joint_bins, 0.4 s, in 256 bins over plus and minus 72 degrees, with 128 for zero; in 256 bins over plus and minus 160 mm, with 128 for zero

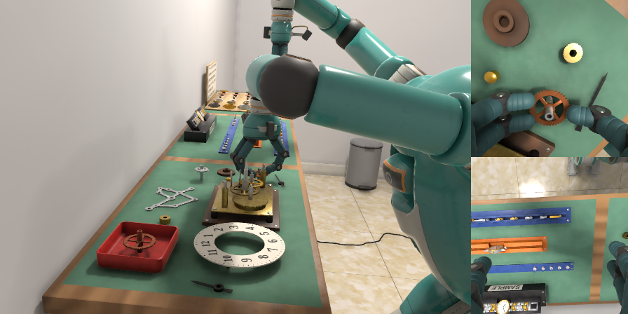R joints 150 98 -89 107 -61 110 134, 416 -338 212, 0 0 -100, 0 100 0, 126, tips 0 -75 146, 12 74 147, -12 74 147. L joints 127 35 -80 96 -78 86 -62, 447 -54 20, -1 -1 -100, -87 -50 1, 30, tips 0 25 129, 12 -22 130, -12 -22 130. Torso joints 360. Base. Camera 446 903 355, 6 -95 -30, -100 -8 5

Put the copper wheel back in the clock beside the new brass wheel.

128 128 128 128 128 128 128 255 128 128 128 128 128 128 128 128 128 135 133 130 127 135 133 128 30 128 127 129 128 129 128 128 129 128 127 128 128 128
